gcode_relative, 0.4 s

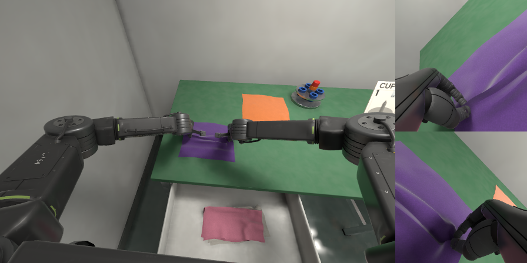R 570 -102 873, -1 -1 -100, 100 -2 -1, 0, tips 14 33 103, 15 46 104, 6 38 52, -8 36 47, -18 35 43. L 576 81 873, -1 0 -100, -100 2 1, 0, tips 13 -35 102, 14 -47 104, 5 -38 52, -8 -36 47, -18 -35 43. Base. Head 5 50. Camera 132 7 1441, 64 6 -77, 9 -100 0

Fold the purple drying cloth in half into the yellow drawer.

T1 G91 G1 X-0.3 Y-0.2 Z13.0
T1 M100 (thumb) 0.3 1.5 -0.1
T1 M100 (index) 0.4 -1.1 -0.3
T2 G91 G1 X0.0 Y0.3 Z12.9
